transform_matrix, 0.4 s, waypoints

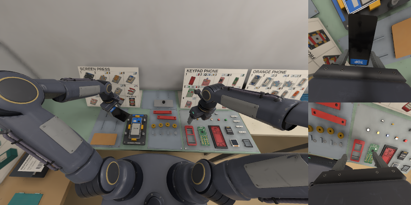R 341 -227 142, 0 0 -100, 34 -94 0, 79. L 425 280 78, 0 1 -100, -89 46 0, 68. Base. Camera 48 3 664, 62 2 -79, 3 -100 0
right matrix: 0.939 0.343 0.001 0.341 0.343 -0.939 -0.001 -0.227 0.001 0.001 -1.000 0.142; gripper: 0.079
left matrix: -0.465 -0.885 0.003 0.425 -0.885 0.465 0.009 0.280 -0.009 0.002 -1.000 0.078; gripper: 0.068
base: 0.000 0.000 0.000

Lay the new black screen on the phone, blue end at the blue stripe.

right matrix: 0.938 0.347 0.003 0.340 0.347 -0.938 -0.002 -0.227 0.002 0.003 -1.000 0.141
left matrix: -0.844 -0.537 0.005 0.397 -0.537 0.844 0.004 0.210 -0.006 0.001 -1.000 0.077; gripper: 0.058
base: 0.000 0.000 -0.001
